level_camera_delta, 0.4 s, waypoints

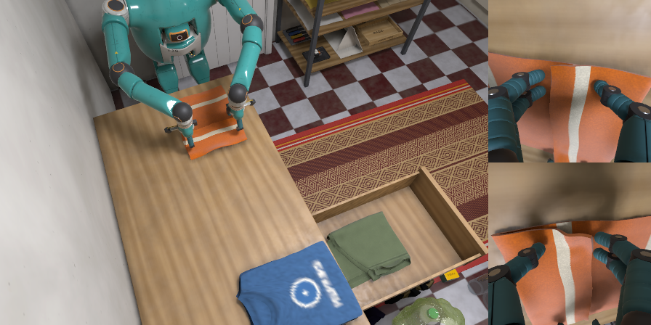R -267 1264 869, -8 98 20, -35 -22 91, 63, tips 0 -41 146, 12 39 147, -12 39 147. L -70 1266 954, -9 97 21, 36 23 -91, 62, tips 0 40 146, 12 -39 146, -12 -39 146. Base. Camera 2103, -2 86 50, 100 2 0

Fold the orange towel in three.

R500499501503500501501t500500500i500501499m500501500 L499500501503500501501t500500500i500500500m500499500 B500500500
